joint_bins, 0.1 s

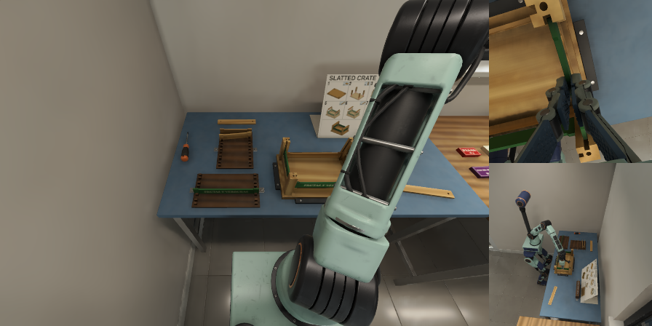R joints 21 39 -22 94 17 51 -50, 452 -320 117, -1 -1 -100, 0 -100 1, 5. Torso joints 368. Base. Head 0 53. Camera -6 135 688, 61 0 -79, 0 -100 0

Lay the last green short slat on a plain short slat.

128 130 128 129 130 125 127 0 128 128 128 128 128 128
